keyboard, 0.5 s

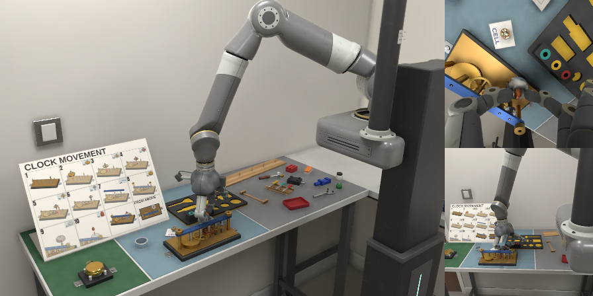R -51 676 1222, 2 100 5, 27 -5 96, 19, tips 0 -22 158, 30 125 157, 0 20 160, -30 125 157. Camera 1599, 0 34 94, 100 0 0

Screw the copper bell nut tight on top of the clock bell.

> x11 thumb 0 5 -1 index 0 -1 0 middle 0 -12 -2
